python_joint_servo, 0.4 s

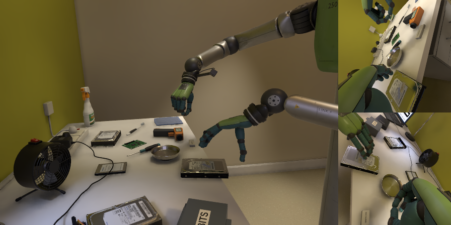R joints 63 58 -82 92 81 -40 -10, 573 -262 129, -1 0 -100, 75 66 -1, 0, tips 17 37 106, 19 52 108, 7 44 68, -10 41 61, -21 40 55. L joints 19 11 -43 97 9 -54 -8, 536 -21 65, 34 7 -94, -63 76 -18, 96, tips 15 18 120, 21 -112 121, 4 -112 123, -13 -113 119, -28 -109 99. Camera 878 607 373, -25 -94 -24, -96 27 -4
right.servo_j([1.099, 1.004, -1.425, 1.603, 1.411, -0.693, -0.167])
right.gripper.move(0.000)
right.move_thumb(0.017, 0.037, 0.106)
right.move_index(0.019, 0.052, 0.108)
right.move_middle(0.007, 0.044, 0.068)
right.move_ring(-0.010, 0.041, 0.061)
right.move_little(-0.021, 0.040, 0.055)
left.servo_j([0.335, 0.196, -0.752, 1.687, 0.162, -0.944, -0.132])
left.gripper.move(0.096)
left.move_thumb(0.015, 0.018, 0.120)
left.move_index(0.021, -0.112, 0.121)
left.move_middle(0.004, -0.112, 0.123)
left.move_ring(-0.013, -0.113, 0.119)
left.move_little(-0.028, -0.109, 0.099)

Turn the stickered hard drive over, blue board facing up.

right.move_thumb(0.018, 0.040, 0.105)
right.move_index(0.019, 0.050, 0.106)
right.move_middle(0.006, 0.043, 0.069)
right.move_ring(-0.010, 0.041, 0.060)
right.move_little(-0.021, 0.040, 0.056)
left.servo_j([0.375, 0.148, -0.817, 1.691, -0.061, -1.173, 0.414])
left.move_thumb(0.015, 0.018, 0.119)
left.move_index(0.021, -0.112, 0.120)
left.move_middle(0.004, -0.112, 0.122)
left.move_ring(-0.012, -0.112, 0.119)
